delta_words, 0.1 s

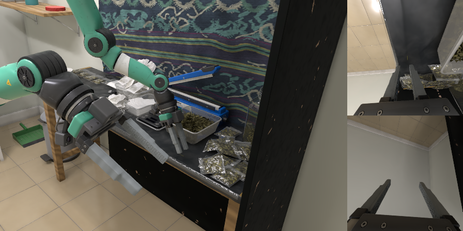R -29 287 372, 76 54 -36, 43 0 90, 80. L 54 549 844, 35 88 -31, 66 0 75, 24. Base. Camera 588, 2 45 89, 100 -4 0

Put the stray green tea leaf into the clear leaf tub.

R right 0 L right 1 down 7 away 3 tipaway 0 B500500500
